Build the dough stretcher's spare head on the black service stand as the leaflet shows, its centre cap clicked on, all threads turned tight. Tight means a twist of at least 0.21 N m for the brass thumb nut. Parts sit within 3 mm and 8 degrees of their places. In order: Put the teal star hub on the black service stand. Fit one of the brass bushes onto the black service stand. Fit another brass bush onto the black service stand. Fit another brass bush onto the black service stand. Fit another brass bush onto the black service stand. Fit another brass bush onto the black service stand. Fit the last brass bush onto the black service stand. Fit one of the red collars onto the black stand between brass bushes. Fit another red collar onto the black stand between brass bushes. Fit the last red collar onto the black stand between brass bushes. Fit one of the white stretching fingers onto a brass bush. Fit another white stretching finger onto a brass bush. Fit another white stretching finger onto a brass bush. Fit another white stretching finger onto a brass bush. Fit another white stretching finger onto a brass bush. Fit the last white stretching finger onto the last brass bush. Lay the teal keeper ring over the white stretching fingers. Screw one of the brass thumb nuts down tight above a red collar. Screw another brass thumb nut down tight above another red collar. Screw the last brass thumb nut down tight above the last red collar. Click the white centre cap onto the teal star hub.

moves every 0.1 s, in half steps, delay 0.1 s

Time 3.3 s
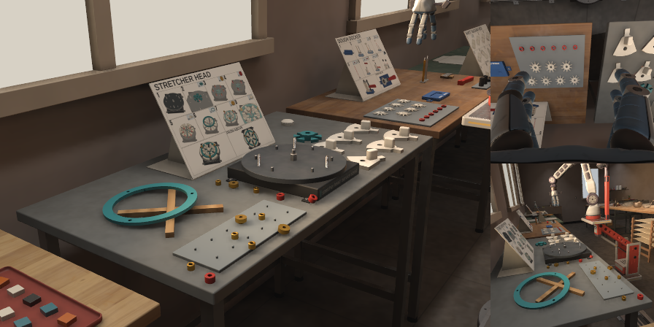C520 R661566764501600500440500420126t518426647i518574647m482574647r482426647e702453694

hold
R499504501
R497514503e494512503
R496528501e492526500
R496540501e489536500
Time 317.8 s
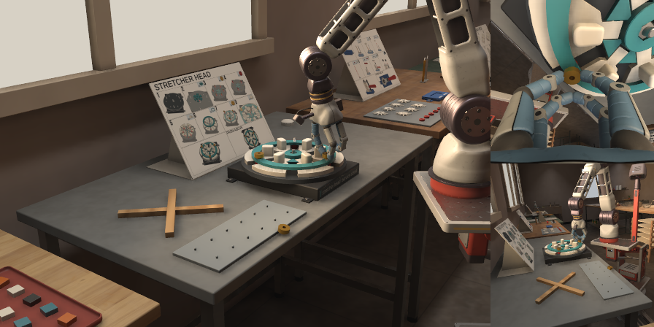C520 R559619607524597505481500598021t518482646i518518646m482505641r482495641e611491598

R500500489500614500500
R496500490499614501500
R494500491499614501500
R493498493499614501500
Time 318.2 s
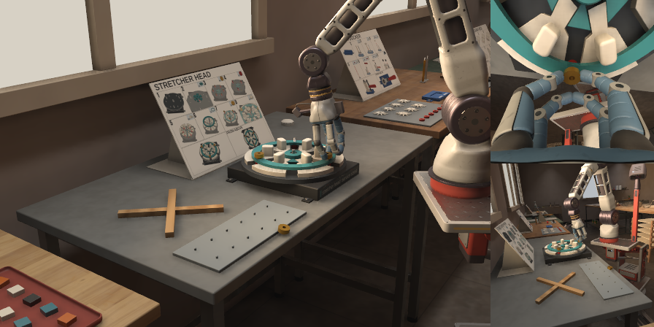C520 R558619604519597486562499579021t518482646i518518646m482505641r482495641e613491601

R492498494499614501500t500523489i500467483m500482490r500518490
R490500496499614501500t500521491i500470485m500485492r500515492
R490498498499608501500t500519491i500472487m500487493r500513493
R493498501500580500500t500518492i500474488m500488494r500512494
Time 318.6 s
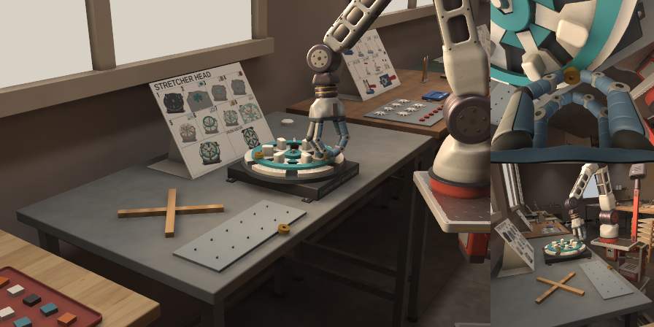C520 R556619602501597477600500506021t518481646i518518646m482506641r482495641e619489601

R496500501500548500500t500517493i500475489m500489495r500511495
R497500500499522501500i500476489m500490495r500510495
Ri500476490m500490495
R500500500500502500500t501517493i499477490r500510495
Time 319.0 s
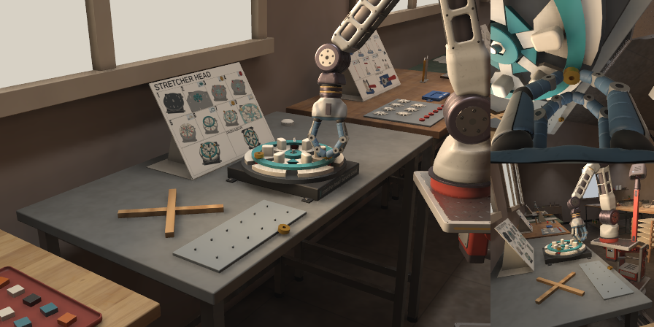C520 R555619602494597477597500475021t518481646i518518646m482506641r482495642e621488601

hold
hold
Rt500512496i500484494m500494497r500507497
Rt500503499i500495499m500498499r500502499
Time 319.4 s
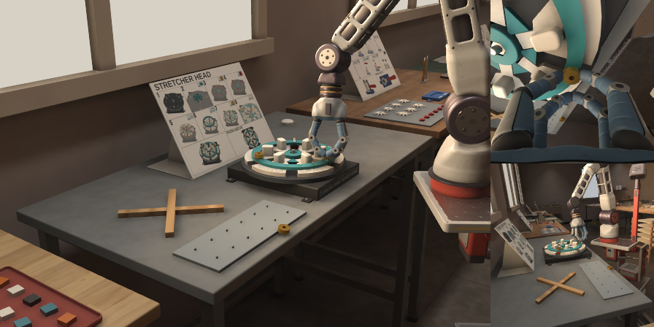C520 R555619602494597477597500474024t519480646i518519646m482507642r482494642e621488601

Rt499500500i500501500m500501500r500499500
Rt500499500
R500500500r500499500
Rt500499500i500501500m500501500
Rt500497500i500503500m500503500r500497500
Rt500496500i500503500
Rt500498500m500505501r500495501
Rm500510503r500490503
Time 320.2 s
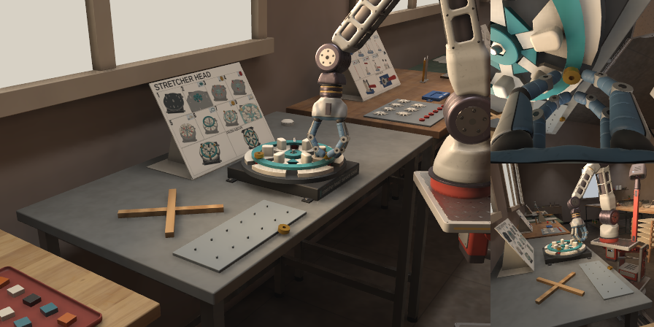C520 R555619602494597477597500474032t519475646i518523646m482511642r482490642e621488601

R500498500500496500500t500501500i500501500m500511504r500489504
R503492500500478500500m500509503r500490503
R504488499500456500500
R507484499500424500500m500503501r500496501
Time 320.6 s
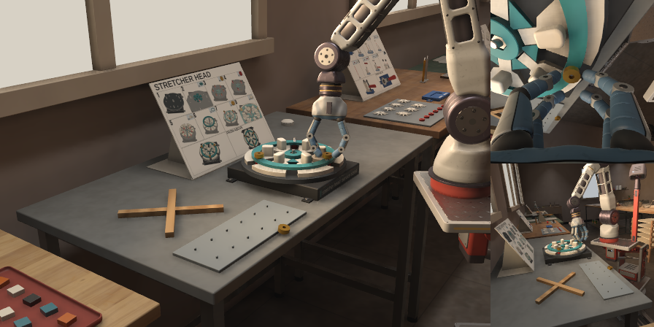C520 R555618602498597476600500491032t519476646i518524646m482522646r482478646e621488601

R510482502500400500500
R511486503501390499500
R511490506501388499500m500501500
R510496507500388500500
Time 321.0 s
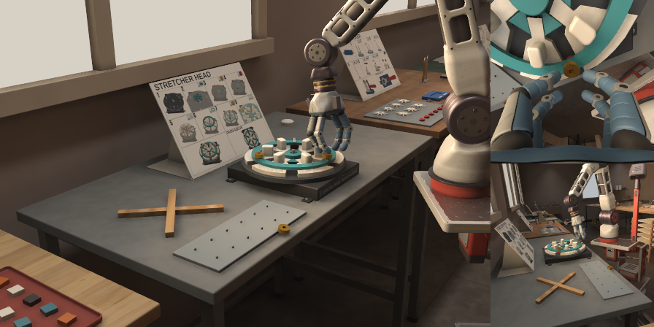C520 R558615603516597482576499565032t519476646i518524646m482523646r482476647e617489600

R507500510500388500500
R504500510500388500500
R503500511500388500500
R500500511501388499500
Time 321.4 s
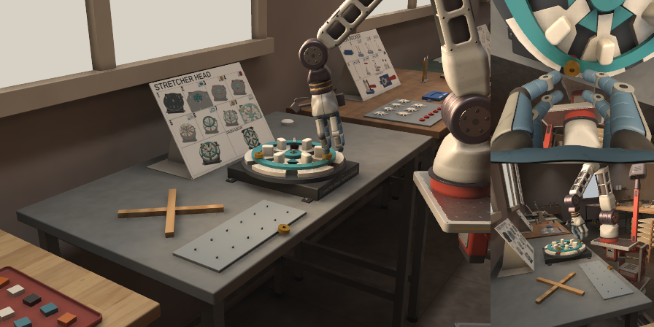C520 R560615606524597500500500600032t519476646i518524646m482524646r482476647e615490598

R497500511501388499500
R494500511500388500500
R493500510500388500500
R493500507501388501500
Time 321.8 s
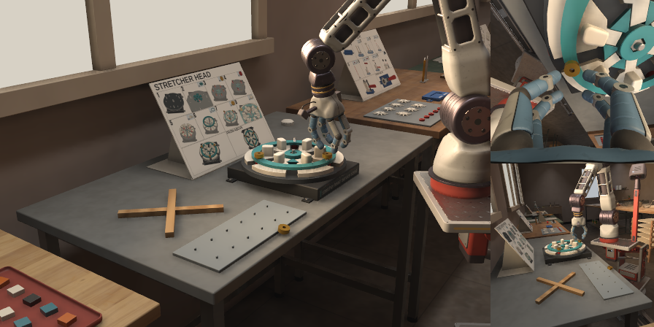C520 R558615609517597519425500566032t519476646i518524646m482524646r482476647e618489596

R490500504501388501500
R489500503500388500500
R487500501500388500500
R490498498500390500500
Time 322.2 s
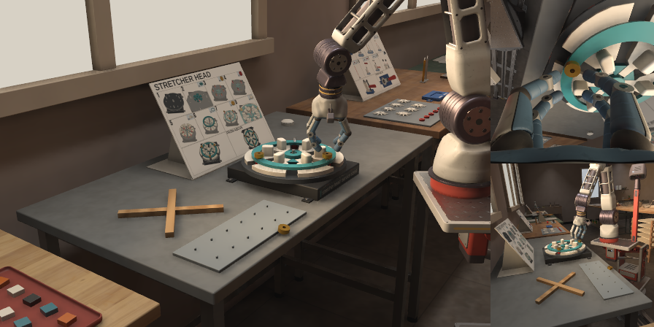C520 R555615610497597524401500486032t519476646i518524646m482524646r482476647e625487595

R490500496500394500500
R492500494500404500500
R494500494501414501500
R494500494501420501500
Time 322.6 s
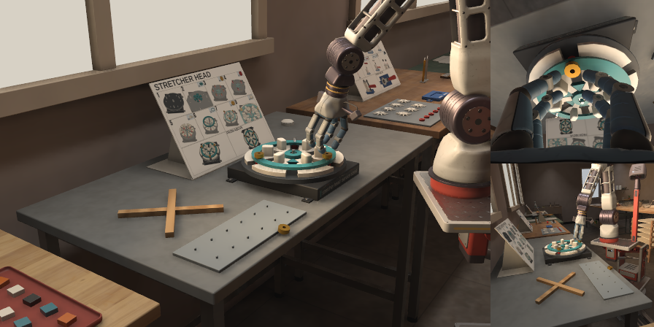C520 R553615608483597517430500429032t519476646i518524646m482524646r482476647e630487595

R494504494500426500500
R496508493500430500500
R499510493501432499500
R500510494501432499500
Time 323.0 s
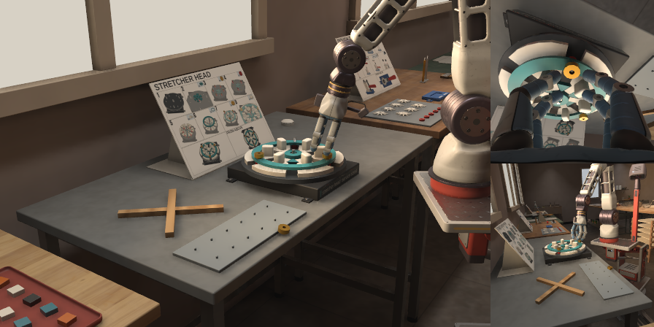C520 R552616606476597504484501401032t519476646i518524646m482524646r482476647e632486596

R500510494500432500500
R501510493500432500500
R501510493500438500500
R500510494501452501500r500501500
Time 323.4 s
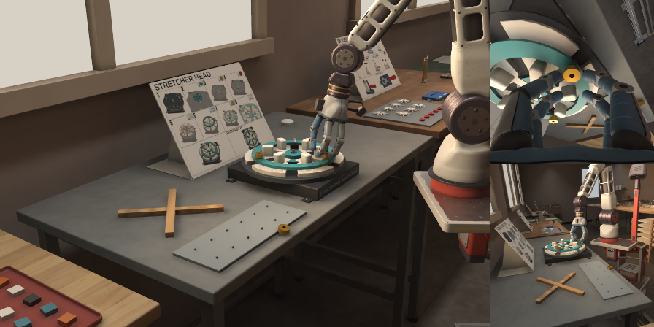C520 R552618605478597492533500406032t519476646i518524646m482524646r482476647e629487598

R500508497501470501500t500503500i500497500m500497500r500504500
Rt500505500i500495500m500495500r500505500
Rr500505500
Rt500505500i500495500m500495500r500505500
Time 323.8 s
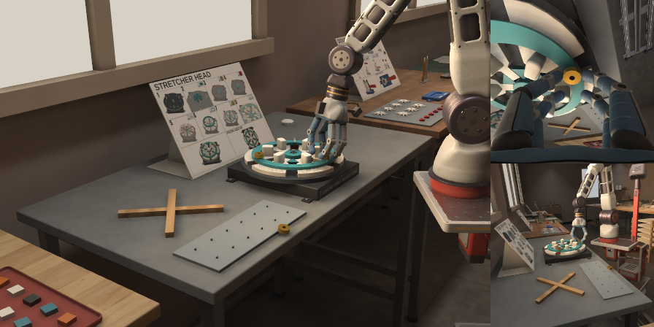C520 R552619604478597490545501411026t519480647i518521647m482520646r482481647e628487598

Rt500501499i500498499m500499499r500502499
Rt500511496i500483494m500485495r500515494
Rt500520491i500471486m500474487r500526487
Rt500522490i500468484m500473486r500527486
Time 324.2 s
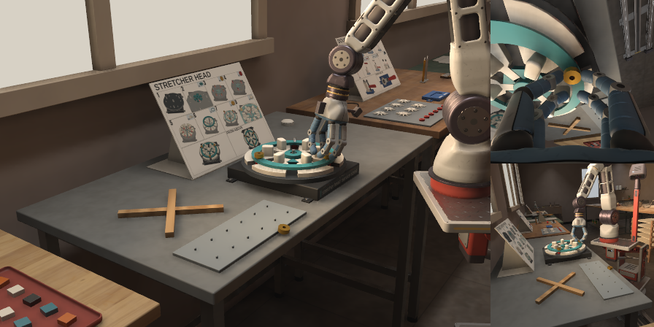C520 R552619604478597490545501411022t519481646i518519646m482507642r482495641e628487598

R500498500500510500500t500525488i500465481m500479488r500521488
R500498503499530499500i500464481m500479488r500520488
R500500506499548499500t500527487i500463480m500477487r500522487
R499500507500560500500
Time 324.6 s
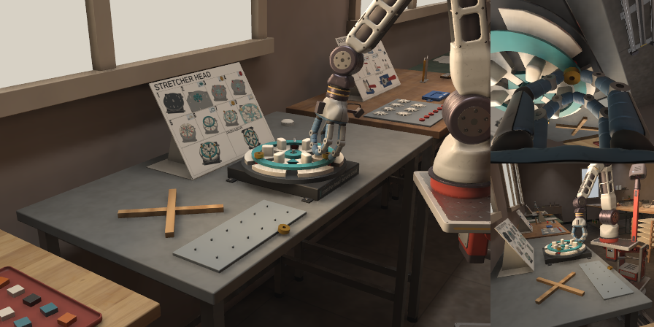C520 R552620605477597494526500403021t518482646i518519646m482506641r482496641e628487598

R499498507500564500500
R499498507500566500500
R500500506500568500500t500524488i500465481m500480488r500520488
R501500507499568501500t500526487i500462479m500478486r500522486
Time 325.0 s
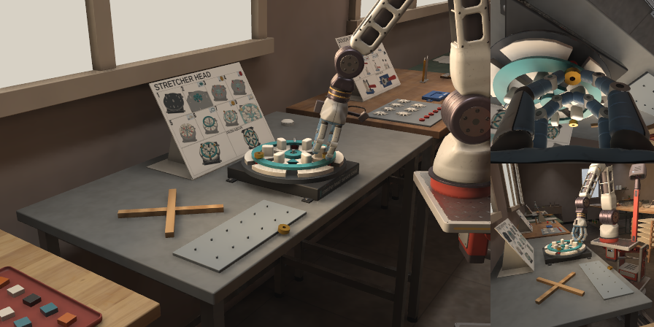C520 R552619607477597506477501403020t519483646i518519646m482506642r482496641e629487596

R501498507499566501500
R503500506500572500500
R504500507500578500500t500525488i500464481m500479488r500521488
R504500507500582500500
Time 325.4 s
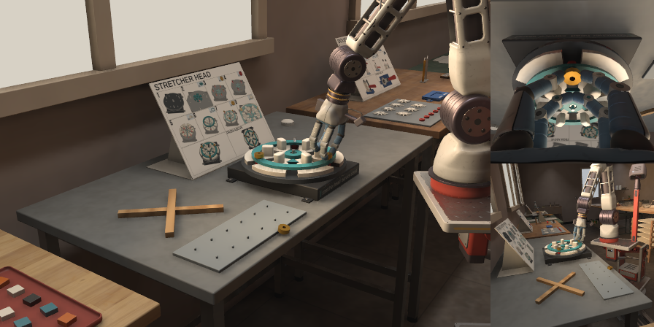C520 R553619608483597517430500428020t519483646i518519646m482506642r482496641e627487595

R507500507499592499500t499526487i500462479m500477486r500522486
R508500506499604499500
R511500503500610500500
R513500502500612500500
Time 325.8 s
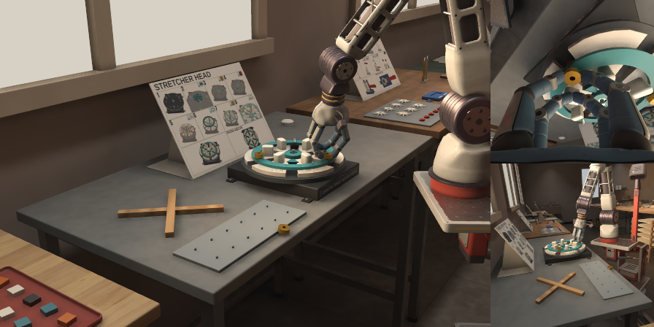C520 R555619609499597525400500495020t518483646i518519646m482506642r482496641e620488595

R511500500500614500500
R513500499499614499500
R511500497499614499500
R510500493499614499500
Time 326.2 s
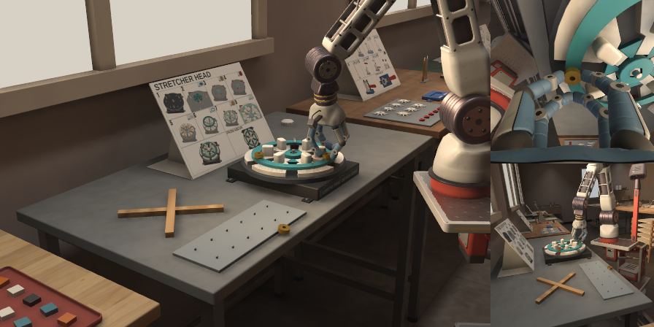C520 R558619609515597519423500564021t518483646i518519646m482506642r482496641e615490595

R509500492500614500500
R507500490500616500500
R504500490499616499500
R504500490497614500500
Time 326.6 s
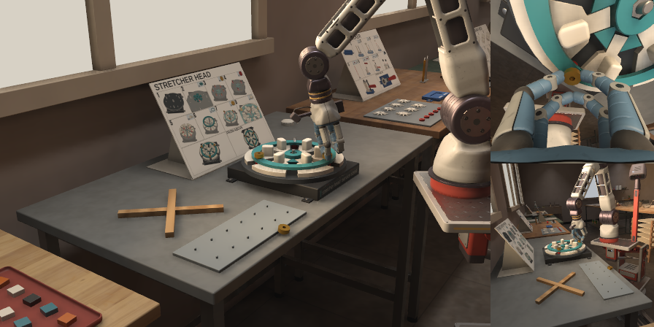C520 R559620606524597502498499600020t518482646i518518646m482506642r482496641e611491598

R502500490497614500500
R499498490499614499500
R496498490499614499500
R494500491499614501500t500525488i500465482m500480488r500520488
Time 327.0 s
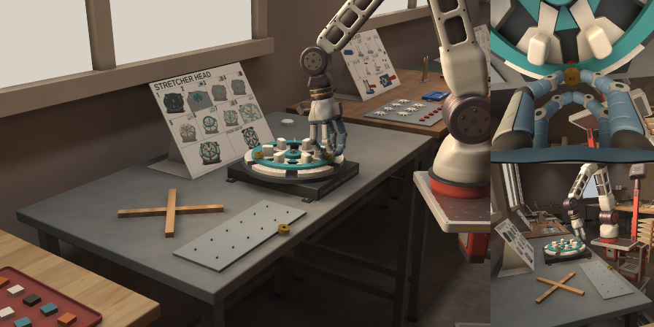C520 R557620603514597481581499559020t518482646i518518646m482506642r482496641e614490601

R493500496499616501500t500520491i500471486m500485492r500515492
R492498497497612500500t500518493i500475489m500489495r500511495
R493498499497586500500t500516494i500478491m500491496r500509496
R496500499500554500500t500514495i500480492m500493497r500507497
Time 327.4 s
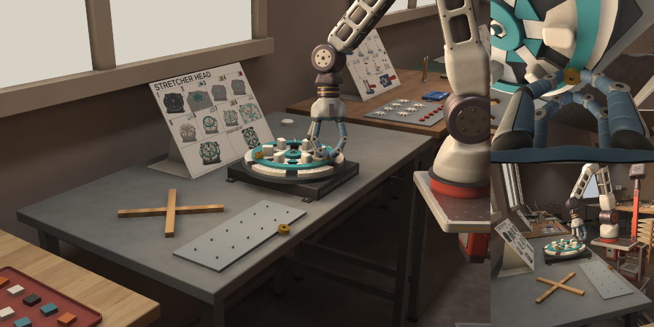C520 R555620603497597477599500486021t518482646i518518646m482506642r482495642e620489601

R497500497500528500500t500513495i500482493m500495498r500505498
Rt500512495i500483494m500496498r500504498
Rt500512496i500485495m500497499r500503499
Rt500511496i500486495m500498499r500502499
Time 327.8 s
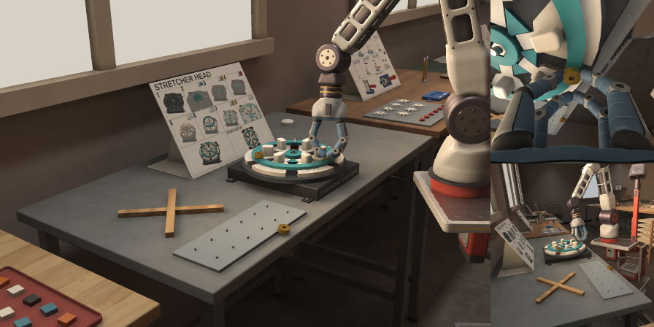C520 R555620602494597477597500474025t518479647i518520647m482508643r482493643e621488601

Rt500509497i500488496m500498499
Rt500503499i500495499m500499500r500501500
Rt500499500i500499500m500499500r500500499
Ri500501500m500501500r500499500
hold
R500500500t500499500i500501500m500501500r500499500
Rt500498500i500502500m500503500r500497500
Rt500495499i500505499m500509501r500491501
Rt500496500i500504500m500512503r500487503
Rt500499500i500502500m500511503r500488503
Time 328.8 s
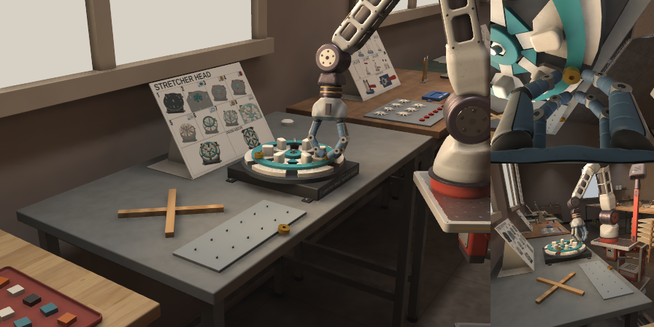C520 R555620602494597477597500474033t518476646i518524646m482514644r482488643e621488601

R500500500500498500500i500499500m500507502r500492502
R503494500500482500500i500499500m500504501r500495501
R504488499500462500500
R507484499500432500500
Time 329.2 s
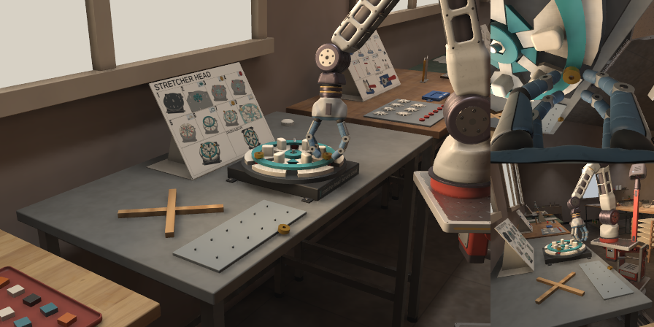C520 R555619602496597477599500484033t518475647i518524647m482523646r482477646e621488601

R510482502500402500500m500501500
R511486503501390499500
R511490506501388499500
R510494507500388500500
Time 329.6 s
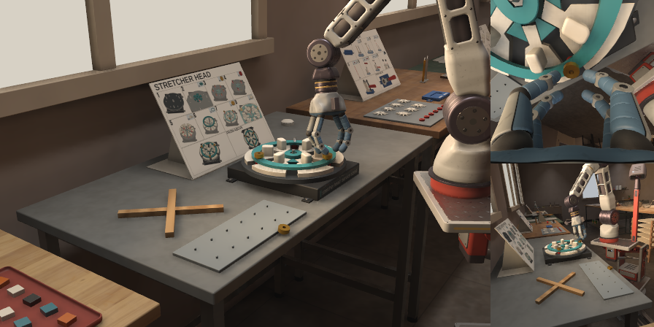C520 R558615603513597481585499553033t518475647i518524647m482524647r482476646e617489600

R507498510500388500500
R504500510500388500500
R503500511501388499500
R500500511501388499500
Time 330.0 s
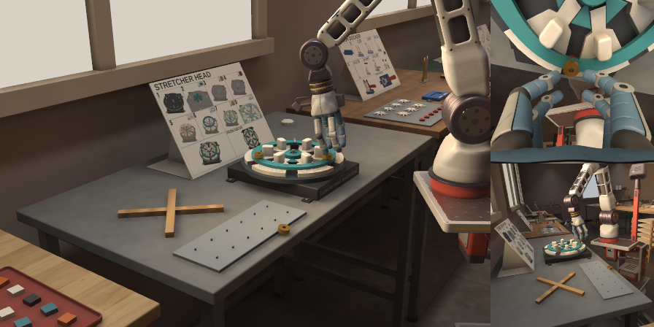C520 R559615606524597497515500599033t518475647i518524647m482524647r482476646e615490598

R497500511500388500500
R496500510500388500500
R494500508500388500500
R491502508500388500500
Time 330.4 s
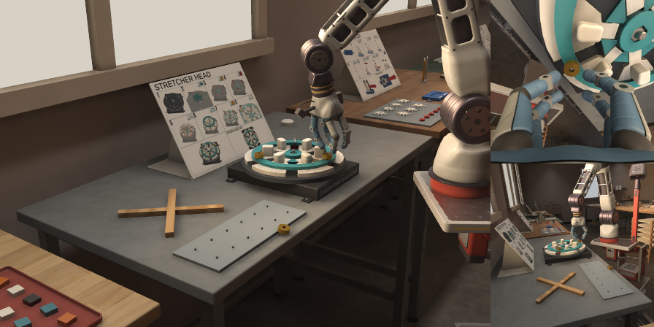C520 R558615608519597516435500576033t518475647i518524647m482524647r482476646e618489596

R490500507501388501500
R489500503501388501500
R489500500500388500500
R490500498500390500500
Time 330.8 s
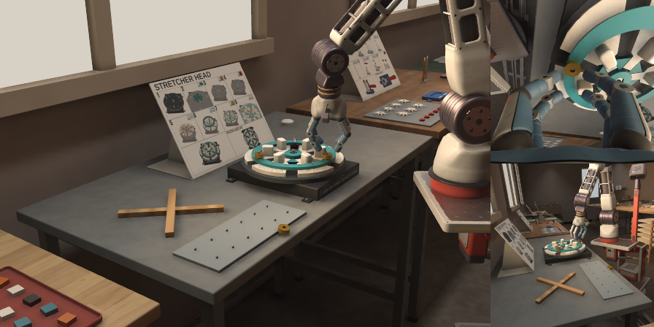C520 R555615610500597524400500501033t518476647i518524647m482524647r482476646e625487595

R492498497501392501500
R492498494501402501500
R492500494501414499500
R493502496501420499500
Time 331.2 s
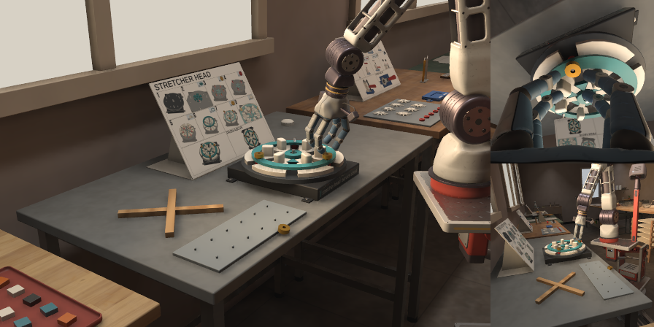C520 R553615609483597518428500431033t518476647i518524647m482524647r482476646e631486595

R496504493500424500500
R497506494500428500500
R497508494500432500500
R499510493500432500500
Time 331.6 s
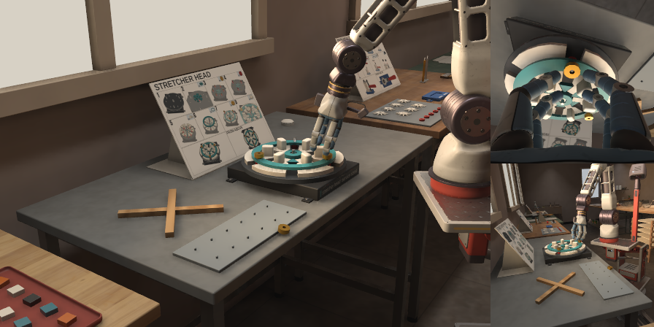C520 R552616607477597506476501403033t518476647i518524647m482524647r482476646e632486596

R500510492501432501500
R501512493500430500500
R500512494500436500500
R500510494500450500500
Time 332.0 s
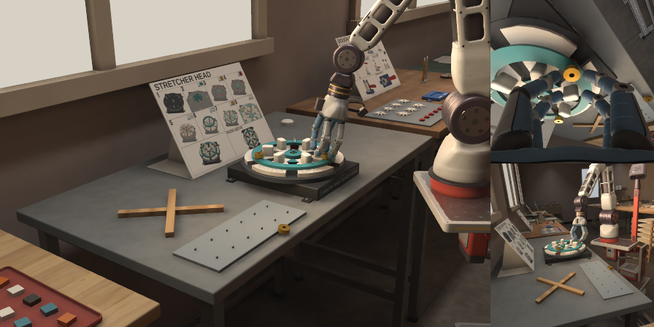C520 R552618605477597494526500404033t518476647i518524647m482524647r482476646e629487598

R501506496500466500500t500503500i500497500m500497500r500502501
R501504499500484500500t500505500i500495500m500495500r500504501
Rt500505500i500495500m500495500r500505500
Rt500505500i500495500m500495500r500506500
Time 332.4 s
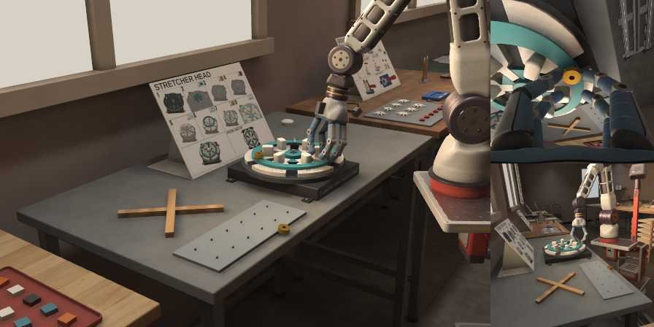C520 R552620604479597489545500411026t518479647i518521647m482521647r482479647e627487598

Rt500505498i500494498m500494498r500506498
Rt500514494i500480492m500482492r500519492
R500500500500508500500t500523489i500468483m500471484r500529484
R500500503500526500500t500526487i500464480m500472484r500529483
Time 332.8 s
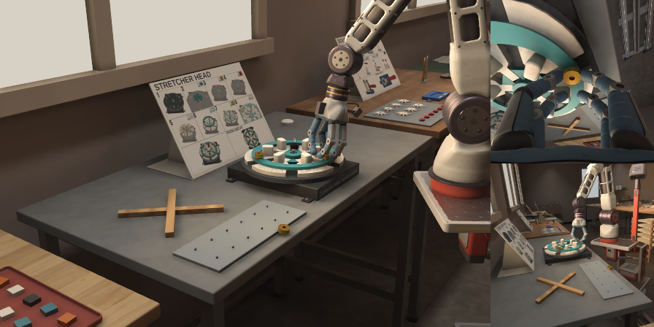C520 R552620604479597489545500411022t518481646i518519646m482507642r482493642e627487598

R499498504500544500500t500527487i500463480m500477487r500523487
R497498506500558500500
R499498507500564500500t500524489i500466483m500481490r500519490
R497498508500566500500t500526487i500463480m500478487r500522486
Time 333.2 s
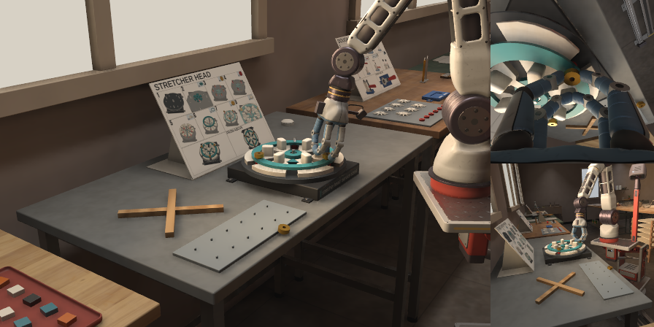C520 R552620605477597496517500401020t518482646i518518646m482505641r482495641e628487597

R499498507500566500500t500523489i500466482m500481489r500520488
R499498507500568500500t500524489i500464481m500479488r500521488
R500500508500568500500t500525488i500462479m500478487r500523486
R501500507500570500500
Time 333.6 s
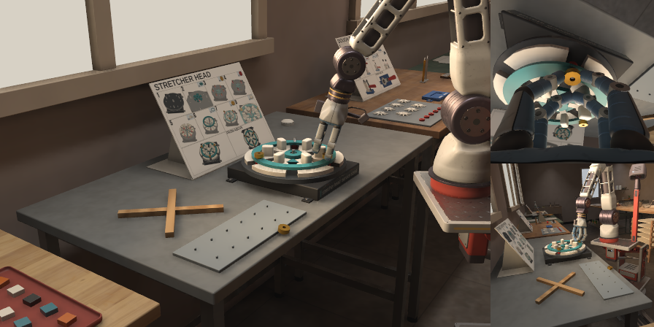C520 R552620607478597509461500408020t519483646i518519646m482505641r482495642e628487596

R503498509501576501500
R504498507500580500500
R507500507500590500500
R508500509500602500500
